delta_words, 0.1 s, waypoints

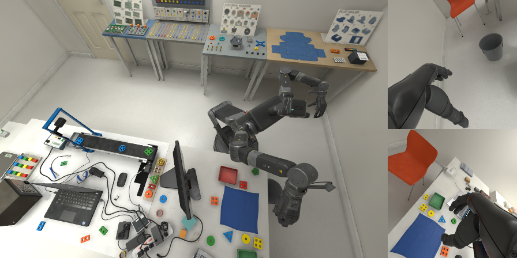R 347 726 -7, 0 100 0, -18 0 -98, 54, tips 15 12 125, 24 81 126, 7 82 126, -10 40 66, -22 39 59. L 986 1090 734, 0 100 0, -14 0 99, 96, tips 15 12 123, 21 -106 124, 4 -106 125, -13 -107 122, -28 -104 102. Base. Camera 1163, -3 88 47, 100 3 0

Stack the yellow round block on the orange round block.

R left 2 down 12 near 5 open 7t500495500i500505500m500505500r500500500l500500500 L away 1 tipaway 0 B500500500
